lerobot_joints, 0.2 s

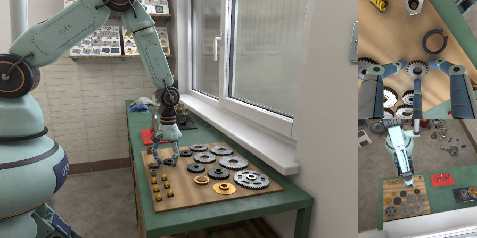R joints -6 40 113 -1 19 -97, 427 47 24, 0 1 -100, -25 97 0, 53, tips 0 -34 146, 30 17 146, -30 17 146. Torso joints 280. Base. Camera 257 -753 403, 25 93 -26, 97 -26 -2
{"j1.pos": -5.7, "j2.pos": 40.4, "j3.pos": 112.8, "j4.pos": -1.5, "j5.pos": 19.0, "j6.pos": -97.2, "grip.pos": 38, "thumb_x.pos": 0.0, "thumb_y.pos": -34.4, "thumb_z.pos": 146.4, "index_x.pos": 30.5, "index_y.pos": 17.3, "index_z.pos": 146.3, "middle_x.pos": -30.2, "middle_y.pos": 17.3, "middle_z.pos": 146.5, "t1.pos": 280.0, "forward.pos": 0.0, "left.pos": 0.0, "turn_left.pos": 0.0}

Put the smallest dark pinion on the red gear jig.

{"j1.pos": -5.7, "j2.pos": 40.7, "j3.pos": 112.7, "j4.pos": -1.6, "j5.pos": 18.8, "j6.pos": -97.1, "grip.pos": 28, "thumb_x.pos": 0.0, "thumb_y.pos": -27.4, "thumb_z.pos": 144.4, "index_x.pos": 20.5, "index_y.pos": 12.3, "index_z.pos": 143.3, "middle_x.pos": -20.2, "middle_y.pos": 11.3, "middle_z.pos": 143.5, "t1.pos": 279.9, "forward.pos": 0.0, "left.pos": 0.2, "turn_left.pos": 0.0}
